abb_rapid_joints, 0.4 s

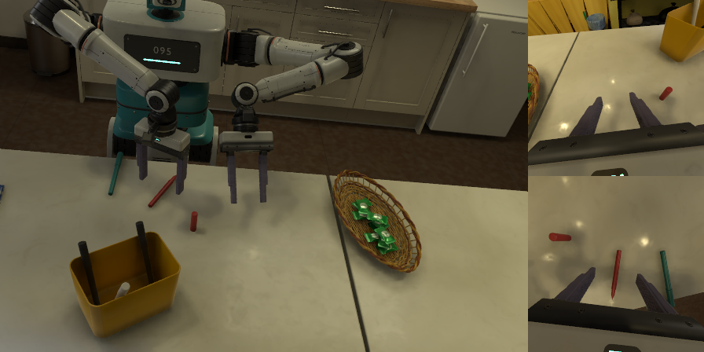R joints 124 0 -122 86 -50 66 -87, 433 30 949, -1 1 -100, -43 -90 -1, 96. L joints 119 57 -121 133 -129 73 -86, 507 250 980, 70 11 -71, 16 -99 0, 64. Torso joints 331. Camera 1456 103 1855, -76 14 -64, 6 99 15
T_ROB_R: MoveAbsJ [123.7,0.1,-122.3,86.4,-49.9,65.6,-87.3], vmax, fine, tool0;
T_ROB_R: g_MoveTo 96.1;
T_ROB_L: MoveAbsJ [119.4,56.7,-120.8,133.3,-128.8,73.0,-86.3], vmax, fine, tool0;
T_ROB_L: g_MoveTo 63.6;
Set_torso [330.8];

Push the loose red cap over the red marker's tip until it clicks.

T_ROB_R: MoveAbsJ [123.3,-0.6,-122.6,86.5,-50.4,65.1,-86.9], vmax, fine, tool0;
